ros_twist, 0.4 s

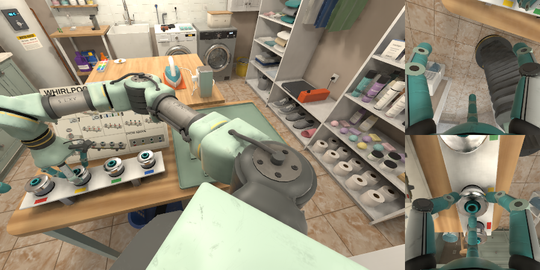R 564 -98 104, 0 0 -100, -24 97 0, 52, tips 0 -34 146, 29 17 146, -30 17 146. L 483 89 261, 0 0 -100, 0 -100 0, 142, tips 0 82 147, 71 -41 147, -71 -41 147. Base. Head -59 45. Camera 69 -70 557, 36 -61 -71, -86 -51 0

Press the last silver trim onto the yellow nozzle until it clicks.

right_twist: {linear: {x: -0.001, y: 0.001, z: -0.005}, angular: {x: 0.00, y: 0.00, z: 0.00}}
right_gripper: {position: 0.060}
right_thumb: {thumb_x: 0.000, thumb_y: -0.051, thumb_z: 0.012}
right_index: {index_x: 0.059, index_y: 0.031, index_z: 0.019}
right_middle: {middle_x: -0.058, middle_y: 0.035, middle_z: 0.021}
left_twist: {linear: {x: 0.000, y: 0.000, z: 0.000}, angular: {x: 0.00, y: 0.00, z: 0.00}}
left_gripper: {position: 0.142}
left_thumb: {thumb_x: 0.000, thumb_y: 0.000, thumb_z: 0.000}
left_index: {index_x: 0.000, index_y: 0.000, index_z: 0.000}
left_middle: {middle_x: 0.000, middle_y: 0.000, middle_z: 0.000}
cmd_vel: {linear: {x: 0.000, y: 0.000}, angular: {z: 0.000}}
head: {pan: 0.00, tilt: 0.00}
